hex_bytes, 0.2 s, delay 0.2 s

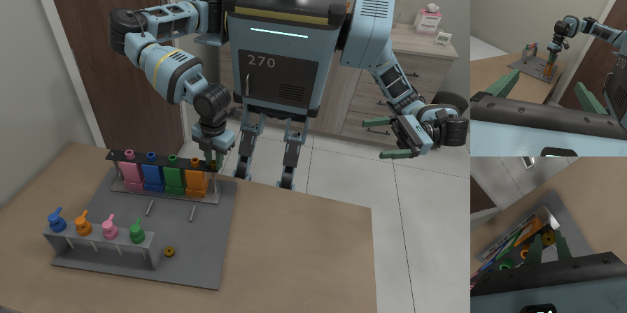R -45 612 622, 0 100 0, 85 0 -53, 25. L 389 509 621, -99 7 -9, -9 -8 99, 110. Base. Camera 1560, 2 69 73, 100 -3 0

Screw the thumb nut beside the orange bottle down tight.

7FF7FF8007F1811D44FFF800800800800800800000800800800
